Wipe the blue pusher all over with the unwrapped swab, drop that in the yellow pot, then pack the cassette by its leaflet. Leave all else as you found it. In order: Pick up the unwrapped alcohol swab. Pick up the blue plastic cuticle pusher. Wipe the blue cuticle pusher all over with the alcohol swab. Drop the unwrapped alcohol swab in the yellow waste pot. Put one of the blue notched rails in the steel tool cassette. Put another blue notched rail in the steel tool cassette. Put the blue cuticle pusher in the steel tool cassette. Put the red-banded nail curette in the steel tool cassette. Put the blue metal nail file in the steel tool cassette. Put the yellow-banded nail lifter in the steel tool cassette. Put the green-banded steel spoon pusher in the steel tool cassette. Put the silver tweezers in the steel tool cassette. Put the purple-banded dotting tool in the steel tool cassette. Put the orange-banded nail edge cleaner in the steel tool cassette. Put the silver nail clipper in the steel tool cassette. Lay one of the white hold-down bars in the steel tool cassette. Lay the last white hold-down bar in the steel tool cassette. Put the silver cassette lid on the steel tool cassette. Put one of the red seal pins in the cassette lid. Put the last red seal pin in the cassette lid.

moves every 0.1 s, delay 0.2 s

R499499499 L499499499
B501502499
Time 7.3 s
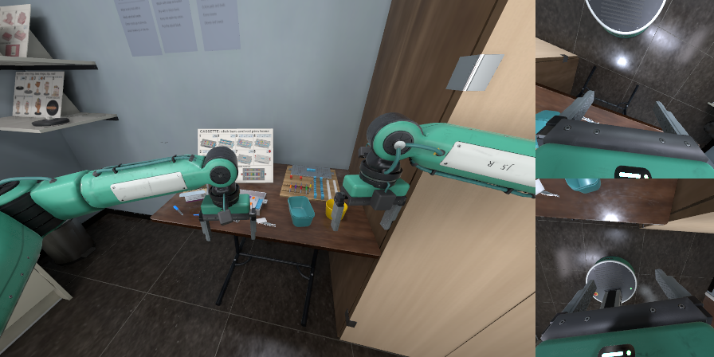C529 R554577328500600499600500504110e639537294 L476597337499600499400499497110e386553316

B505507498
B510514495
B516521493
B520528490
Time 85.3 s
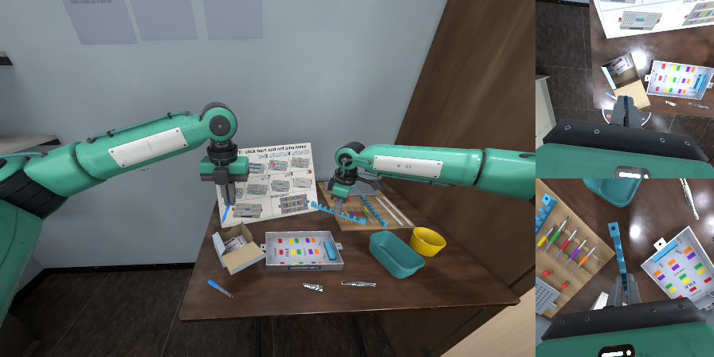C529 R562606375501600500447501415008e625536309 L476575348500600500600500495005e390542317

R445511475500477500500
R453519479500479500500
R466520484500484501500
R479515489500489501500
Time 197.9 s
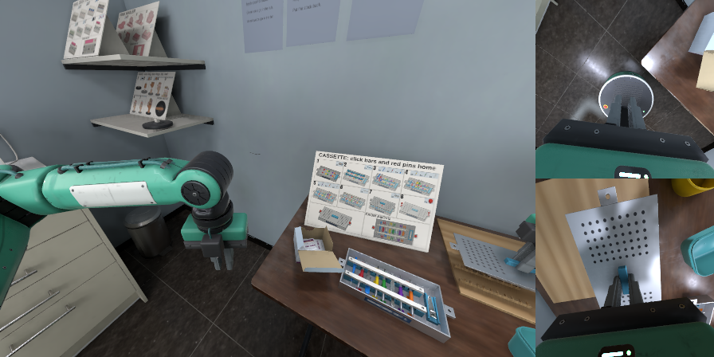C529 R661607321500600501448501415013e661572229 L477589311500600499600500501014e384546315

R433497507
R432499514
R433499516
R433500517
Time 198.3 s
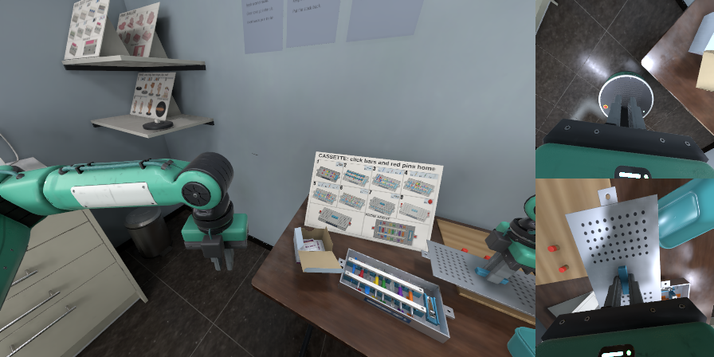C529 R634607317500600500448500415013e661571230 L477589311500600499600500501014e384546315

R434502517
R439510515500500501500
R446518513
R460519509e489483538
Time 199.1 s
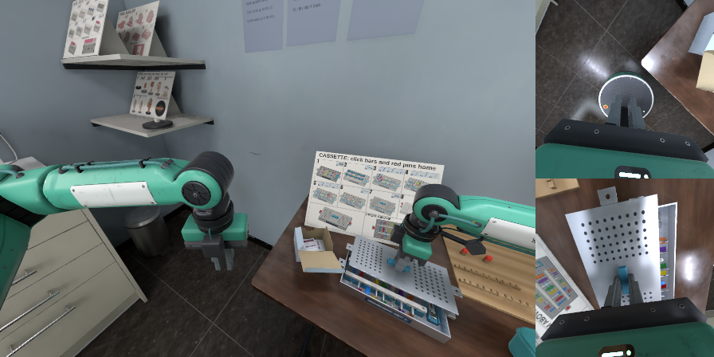C529 R591615328500600500448500415013e657551265 L477589311500600499600500501014e385545314

hold
R495500493
R491501486
R488501482
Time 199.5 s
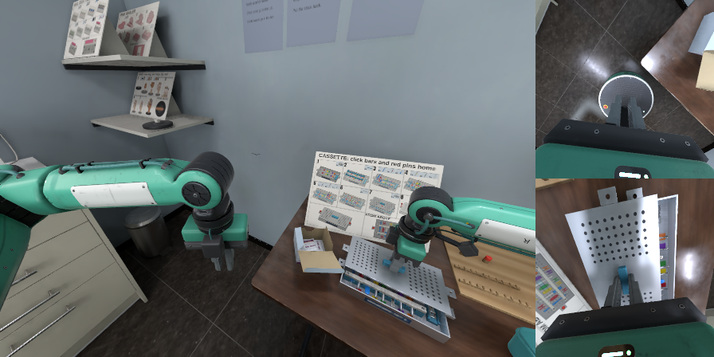C529 R589617329499600500448499415013e657551266 L477589311500600499600500501014e385546315

R489502483
R492503487
R494503491
hold
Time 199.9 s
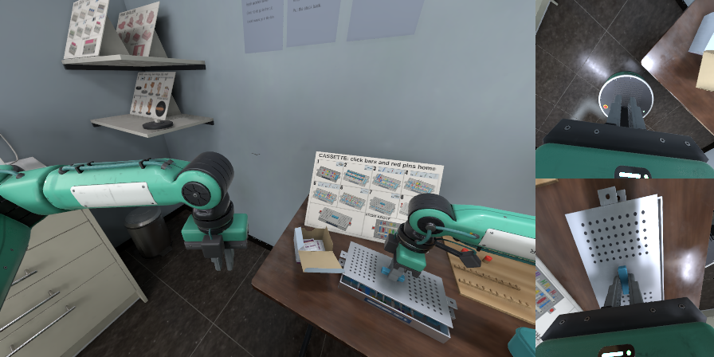C529 R585618323499600500448500415013e657552265 L477589311500600499600500501014e385546315

hold
hold
R500500499
R499502499
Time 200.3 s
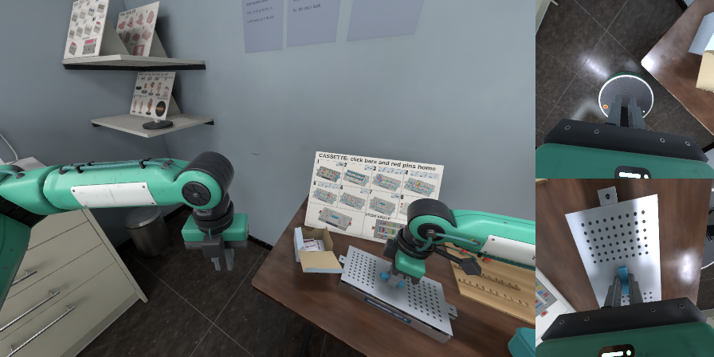C529 R583619321499600500448499415013e657553265 L477589311500600499600500501014e385546315

R499504499
R499504499500501499500
R499504499
R499505499
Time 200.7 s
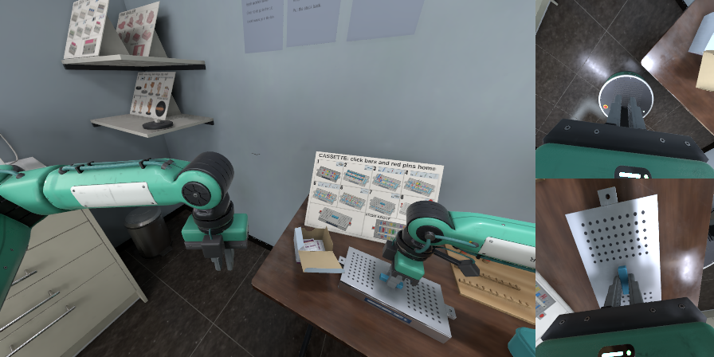C529 R583621321499600500448499415013e657553265 L477589311500600499600500501014e385546315

R499504498
R499498499500500500500
hold
hold
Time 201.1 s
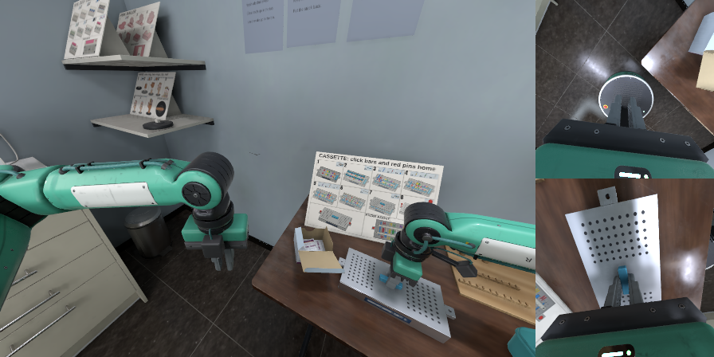C529 R584622321500600500447500415013e657553266 L477589311500600499600500501014e385546315

hold
hold
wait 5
R499499499500500501513
hold
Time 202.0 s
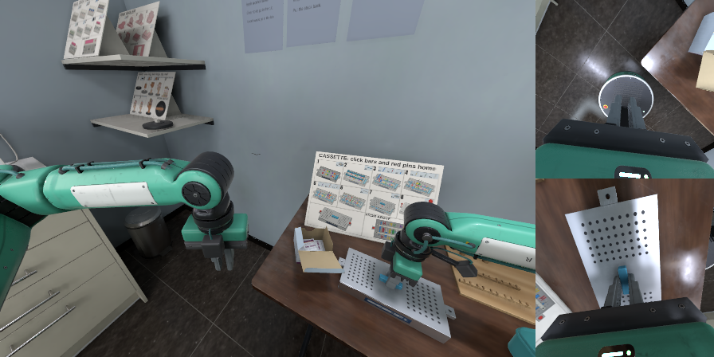C529 R583622321500600499447500415013e657553266 L477589311500600499600500501014e385546315

hold
hold
R499496499500500500516
R500486499
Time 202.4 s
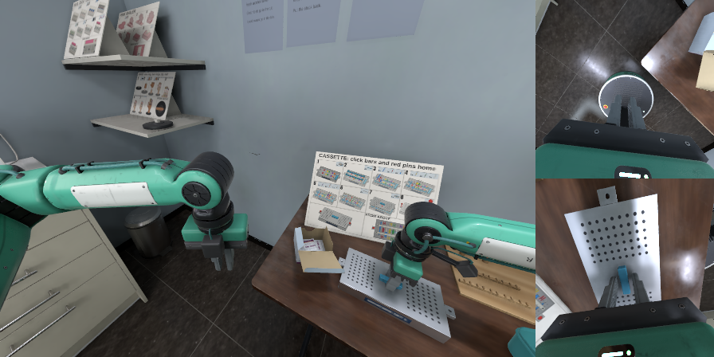C529 R583622321499600499447499415026e657553266 L477589311500600499600500501014e385546315

R505479500
R524483505
R544493509
R556498512
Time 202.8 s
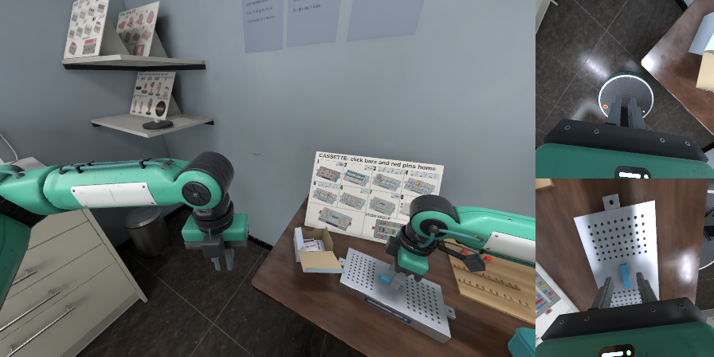C529 R584617321499600499447499415042e658553264 L477589311500600499600500501014e385546315

R559499513
R560499513
R560499513
R560499513501500499500
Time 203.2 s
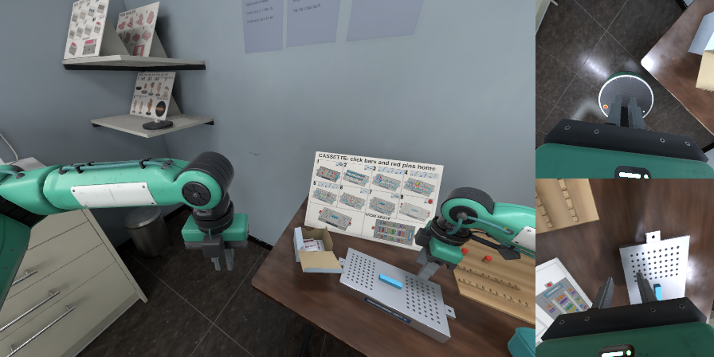C529 R609615327498600499447499415042e661559251 L477589311500600499600500501014e385546315

R560499514
R560500514
R560499514
R561498513
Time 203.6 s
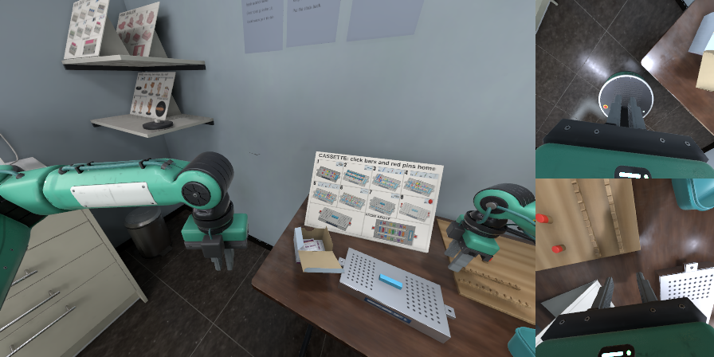C529 R631615332498600500447499415042e662562244 L477589311500600499600500501014e384546315

R560499513
R557499513
R551499512
R536501509
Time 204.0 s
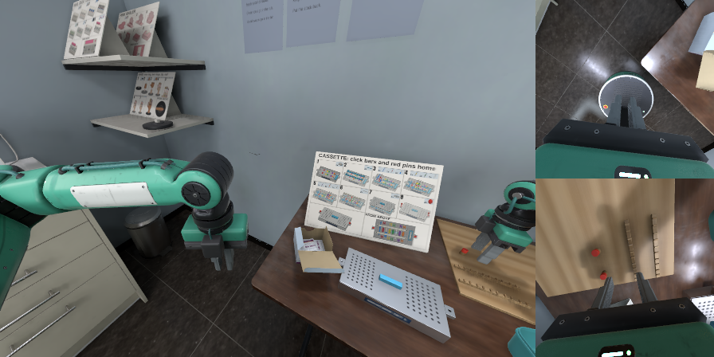C529 R657615338498600500447499415042e662562245 L477589311500600499600500501014e384546315

R521504506e498493510 Le502501500
R509503503
hold
R499499499
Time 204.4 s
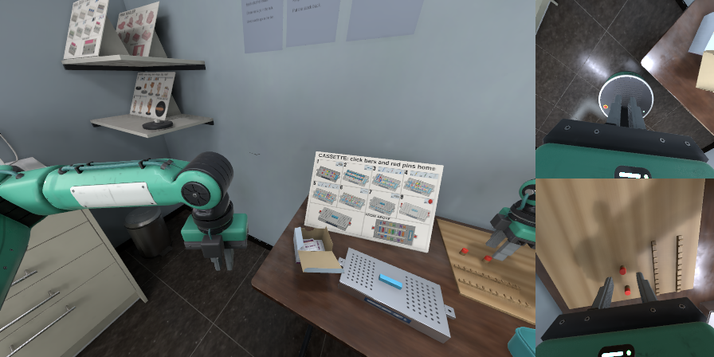C529 R674617342499600500447499415042e661560249 L477589311500600499600500501014e384546315

hold
R499500499500500500483
R499509499
R499517499500500499500
R500519499
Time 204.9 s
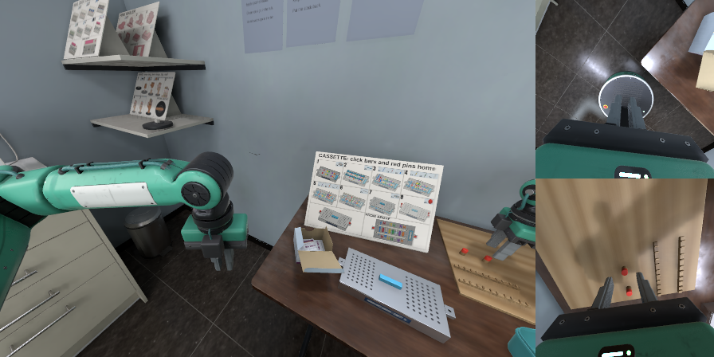C529 R675617342499600500447500415042e661560249 L477589311500600499600500501014e384546315

R499515499
R499508499
hold
hold
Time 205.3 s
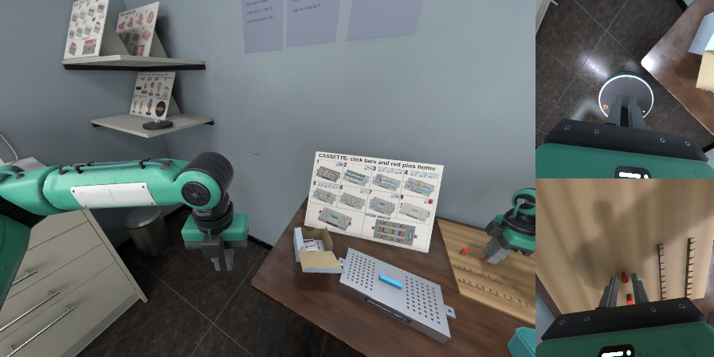C529 R675624342500600500447500415025e661560250 L477589311500600499600500501014e384546315

R499498499501500500475
hold
hold
hold
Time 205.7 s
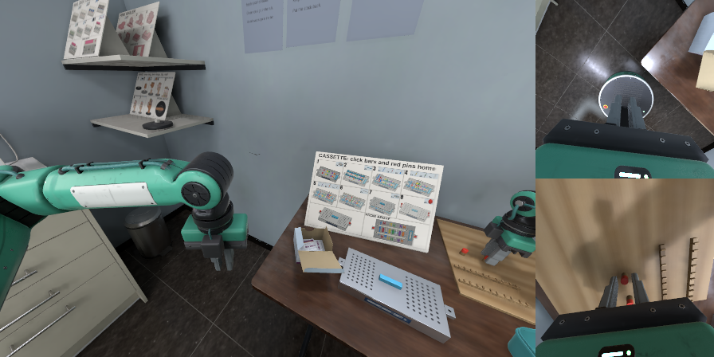C529 R675626342500600500447500415025e661560250 L477589311500600499600500501014e384546315

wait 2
R499488499
R498478498
R493473495
R486475491
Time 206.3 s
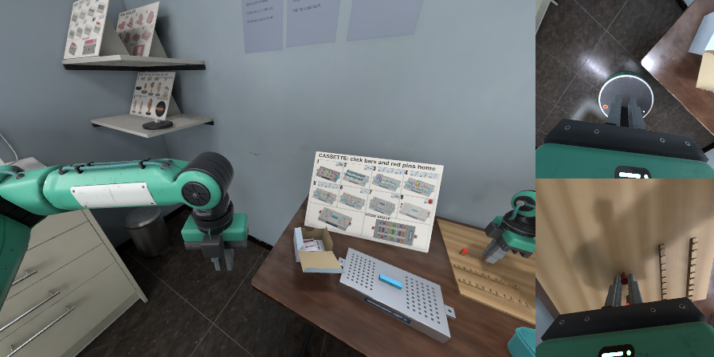C529 R675624342500600501447501415012e661560249 L477589311500600499600500501014e384546315

R470485482499500500500
R455494473
R447498468
R444499467
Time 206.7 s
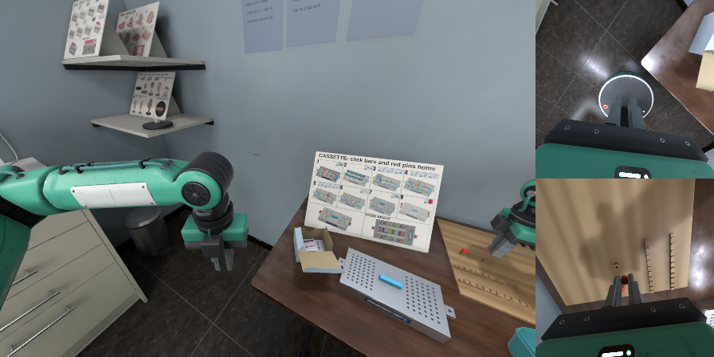C529 R670616339500600501447501415012e662562244 L477589311500600499600500501014e384546315

R443499467e499514478
R442500466
R442500466
R443500466
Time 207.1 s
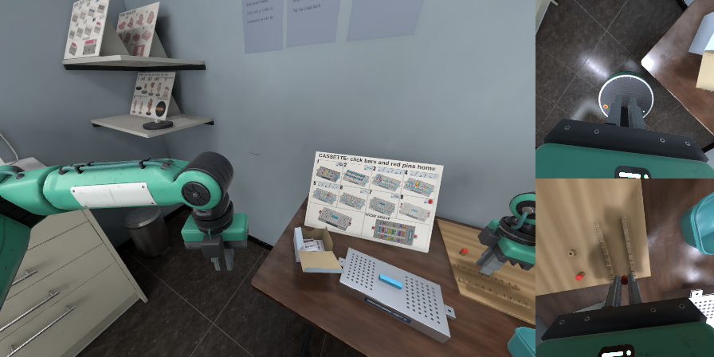C529 R648615327501600500447501415012e662568233 L477589311500600499600500501014e384546315

R446499468499500501500e499505494
R450500471e500503498
R461503478e500502501
R474507484e500499501
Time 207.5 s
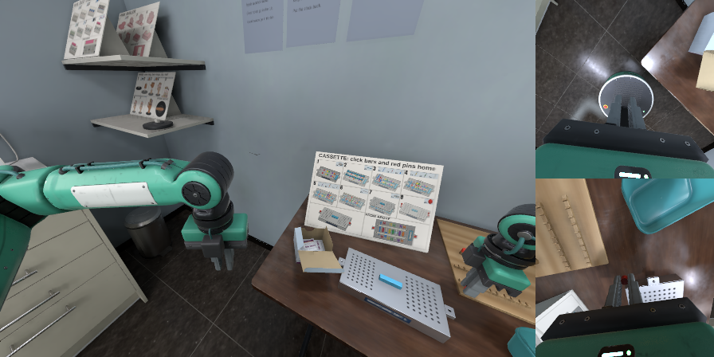C529 R622615311501600500447500415012e661571228 L477589311500600499600500501014e385546315

R486505492e501498500
hold
hold
hold
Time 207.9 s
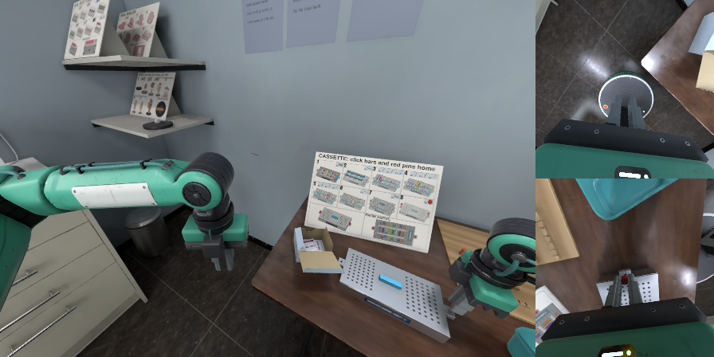C529 R610618304500600500447500415012e661572227 L477590311500600499600500501014e385546315

hold
hold
R500499499
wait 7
R498500499
R498502500
R498503500
R499504499
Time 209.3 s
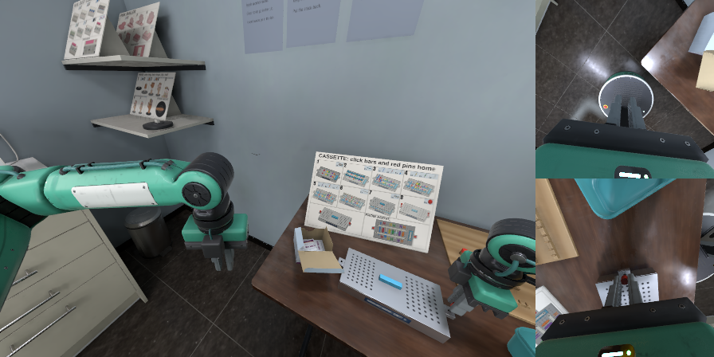C529 R610618304500600499447499415012e661572227 L477590311500600499600500501014e385546315

R499504499
R499504499
R499504499
R499506499
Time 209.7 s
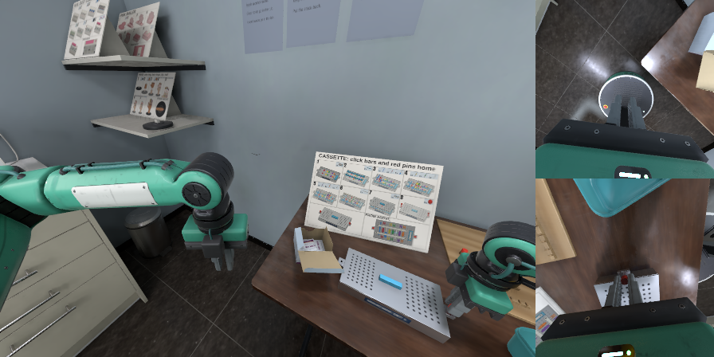C529 R610620305500600500447500415012e661571228 L477590311500600499600500501014e385546315

R499506499
R498506499
R498507499
R499508499
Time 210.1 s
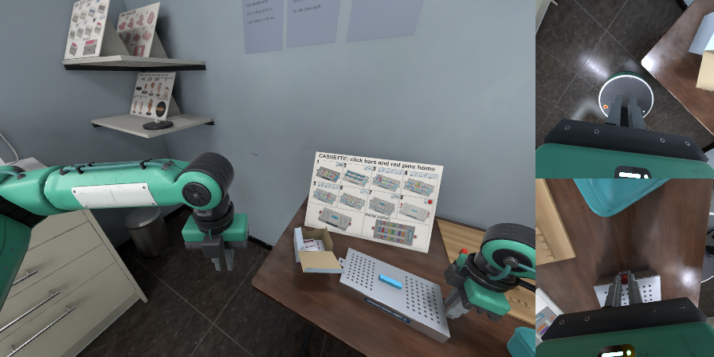C529 R610621305500600500447500415012e662571228 L477590311500600499600500501014e385546315

R499505499
hold
R499503499
R498501499
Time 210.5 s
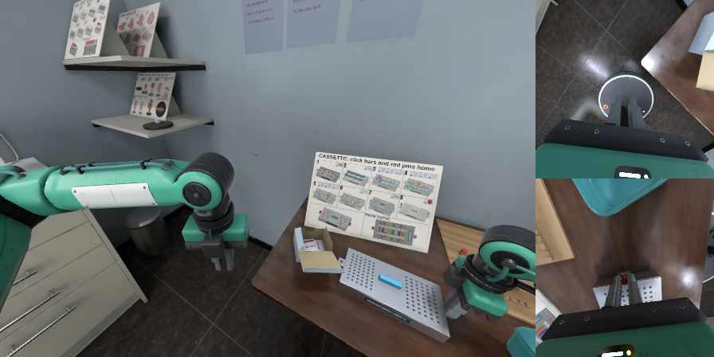C529 R610622305500600500447500415012e662571228 L477590312500600499600500501014e385546315

R498498499
hold
hold
hold
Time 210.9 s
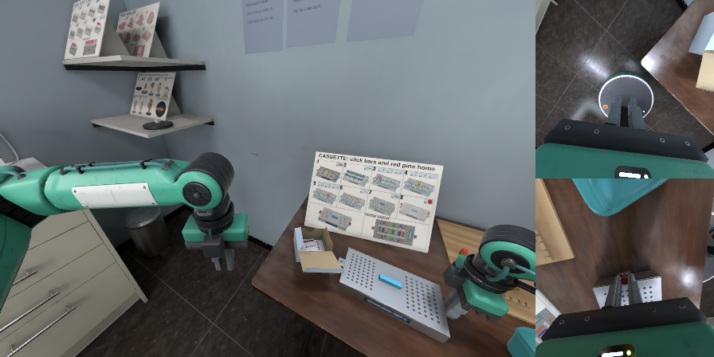C529 R610622305500600499447499415012e661571228 L477590311500600499600500501014e384546315

hold
hold
hold
R499499499500500500500
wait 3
R499499499500500500511
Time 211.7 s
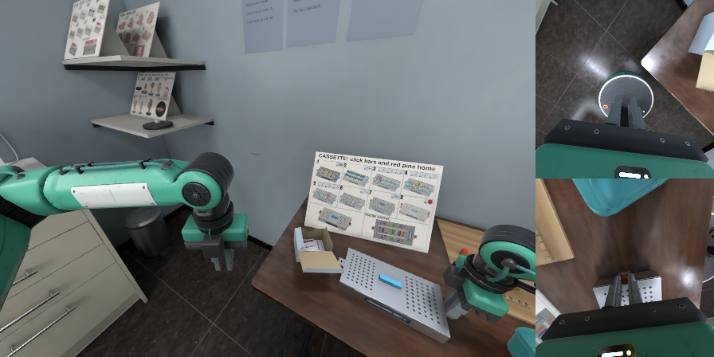C529 R610622305500600499447500415012e661571228 L477590311500600499600500501014e384546315

hold
hold
hold
R500497500500500500519
R504490503500499501500
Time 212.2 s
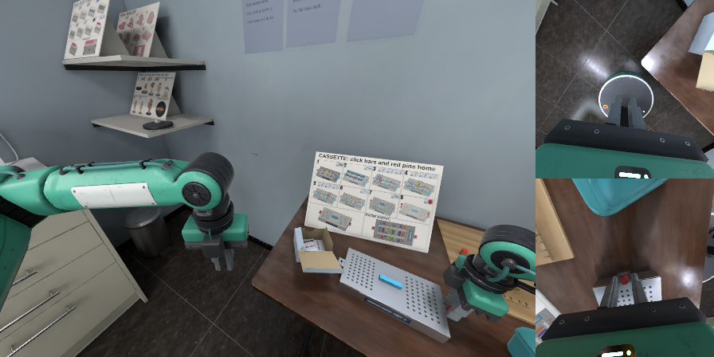C529 R610622305500600499447499415023e661571228 L477590311500600499600500501014e385546315

R512485510500497501500
R525488521500494500500
R537495531500491500500
R544498537501489500500
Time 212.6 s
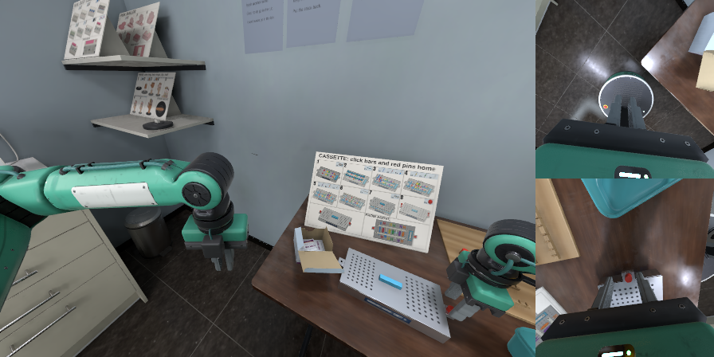C529 R613619307499600499449499414042e661571228 L477590311500600499600500501014e385546315

R547498539501489499500
R547497540501489499500
R547497540501488499500
R548498540501488499500
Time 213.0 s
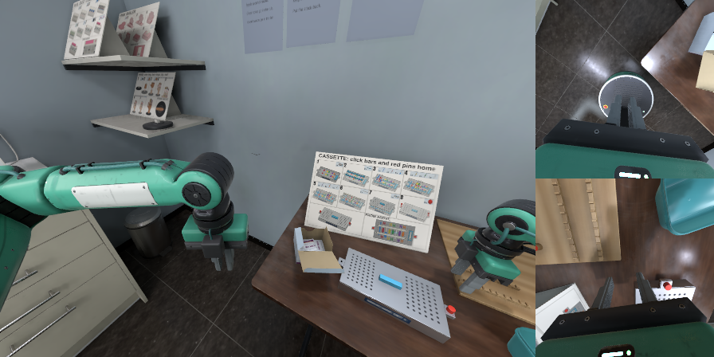C529 R630618322499600499462499408042e662567234 L477590311500600499600500501014e384546315

R547498539501489499500
R541498535501490499500
R534497529501491499500e495487528
R525498520500494499500e495488522
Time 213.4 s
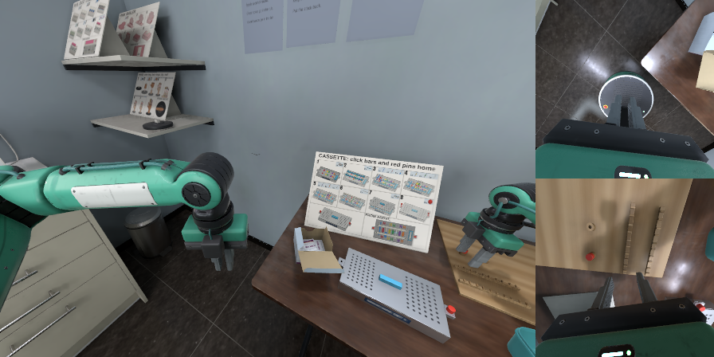C529 R651617339499600499478499402042e661561246 L477590311500600499600500501014e384546315

R516498513501496499500
R507498505
hold
hold
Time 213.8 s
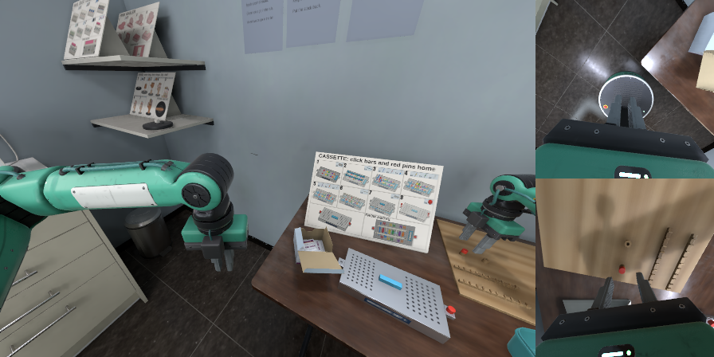C529 R662617348499600499488499401042e660557255 L477590311500600499600500501014e384546315

hold
R499506500500500500483
R500513500
R500515499500501499500
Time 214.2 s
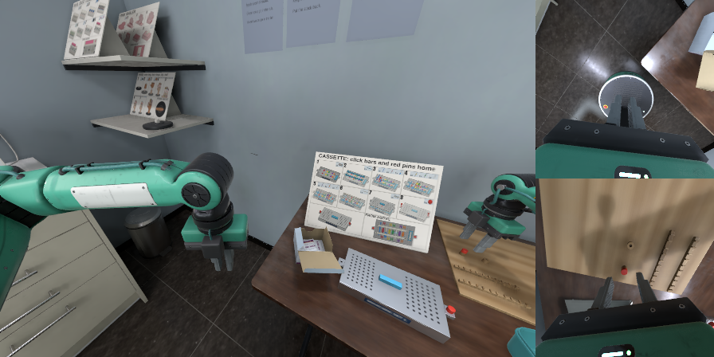C529 R663617349499600500488500401042e660557255 L477590311500600499600500501014e384546315

R500513499
R499511499
R499509499
R499505499
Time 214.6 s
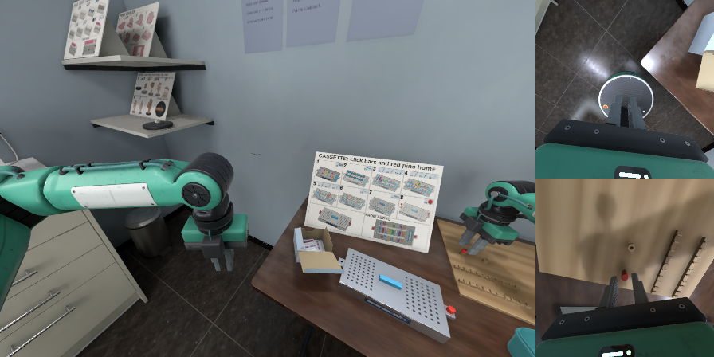C529 R663623349500600500487500401025e660558256 L477590311500600499600500501014e384546315

R499501499
hold
R499498499500500500475
hold
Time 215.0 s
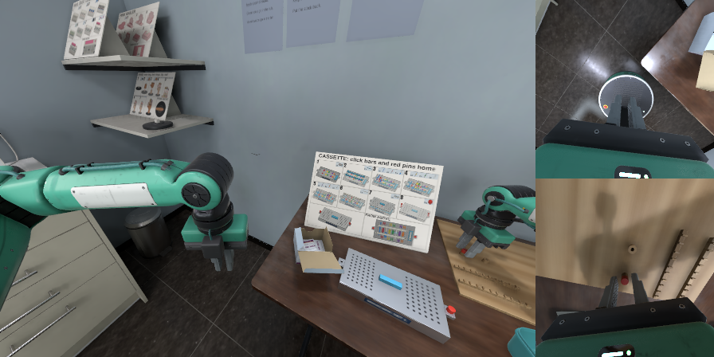C529 R663626349500600500487500401025e660558256 L477590311500600499600500501014e384546315

hold
hold
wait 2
R500488499
R498478499
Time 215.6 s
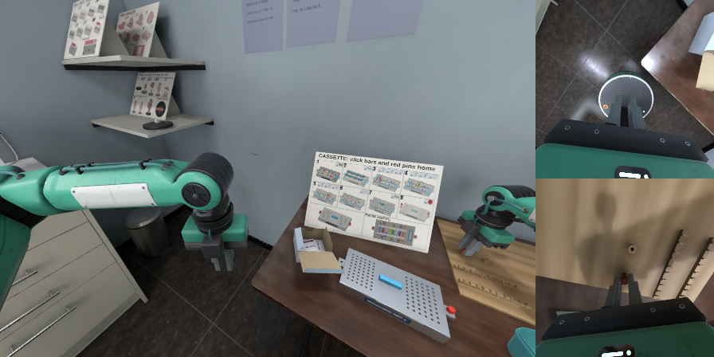C529 R663626349500600500487500401012e660558256 L477590311500600499600500501014e384546315

R492473496500501500500
R482476492500502500500
R465484487500504500500
R450494481500506500500
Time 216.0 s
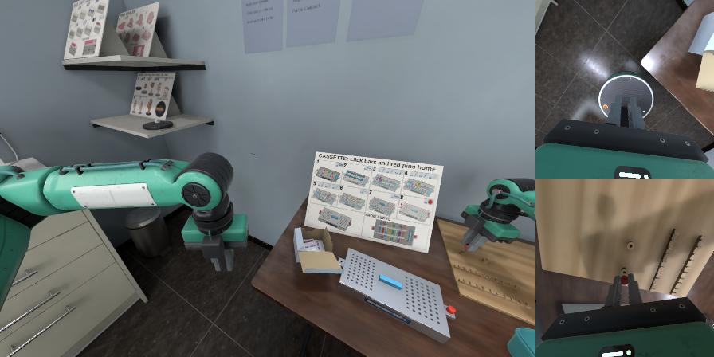C529 R662619348500600500487500401012e660558255 L477590311500600499600500501014e384546315

R440499481500507500500
R436500484499508501500
R433499490499508501500
R432499496500508501500e495488522
